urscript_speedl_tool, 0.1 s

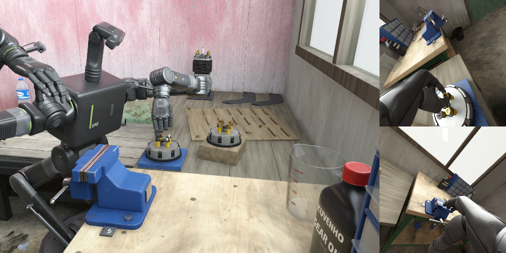R -368 238 820, 30 94 -17, 82 -35 -46, 96, tips 15 -12 123, 21 106 124, 4 106 125, -13 107 122, -28 104 102. L -108 432 1077, 1 100 1, -7 -1 100, 1, tips 17 -35 124, 16 -58 125, 6 -45 63, -10 -43 56, -22 -42 51. Base. Camera 541, 1 34 94, 100 -2 0

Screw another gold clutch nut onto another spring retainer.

speedl(in_tool([0.000, 0.000, 0.000, 0.00, 0.00, 0.00]), a=5) # right
rq_move(0) # right
set_thumb([0.000, 0.000, 0.000]) # right
set_index([0.000, 0.000, 0.000]) # right
set_middle([0.000, 0.000, 0.000]) # right
set_ring([0.000, 0.000, 0.000]) # right
set_little([0.000, 0.000, 0.000]) # right
speedl(in_tool([0.000, 0.000, 0.000, 0.00, 0.00, 1.91]), a=5) # left
rq_move(255) # left
set_thumb([0.000, 0.000, 0.000]) # left
set_index([0.000, 0.000, 0.000]) # left
set_middle([0.000, 0.000, 0.000]) # left
set_ring([0.000, 0.000, 0.000]) # left
set_little([0.000, 0.000, 0.000]) # left
set_base([0.000, 0.000, 0.00])
